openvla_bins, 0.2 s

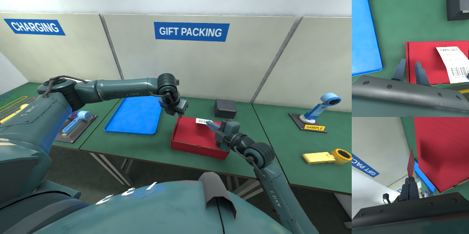R 145 31 511, -47 -38 79, -9 92 39, 0. L 6 -13 568, 17 43 89, 89 33 -33, 26. Base. Camera 1352, 0 -71 -70

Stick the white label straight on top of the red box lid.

125 130 126 127 128 128 0 128 128 128 128 128 128 60 128 128 128
